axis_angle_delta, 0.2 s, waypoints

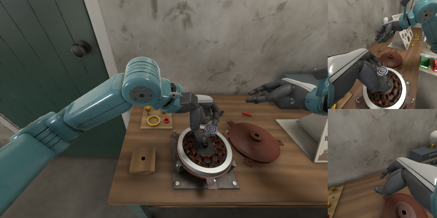R 553 -284 171, 44 62 -65, 82 -58 0, 16, tips 15 25 124, 16 68 125, 7 44 74. L 429 -126 146, -38 -45 -81, -76 65 0, 17, tips 17 -24 106, 17 -67 107, 6 -44 68. Base. Head 0 43. Camera 231 0 414, 73 0 -68, 0 -100 0

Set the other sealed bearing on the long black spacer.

right position: 0.0 0.0 0.0; gripper: 1.6; thumb: 0.0 0.0 0.0; index: -0.1 -0.1 0.0; middle: 0.0 0.0 0.0
left position: 0.0 0.0 -2.0; gripper: 1.5; thumb: 0.0 -0.1 0.0; index: 0.0 0.3 -0.1; middle: 0.0 0.0 0.0
head: -0.1 -0.1
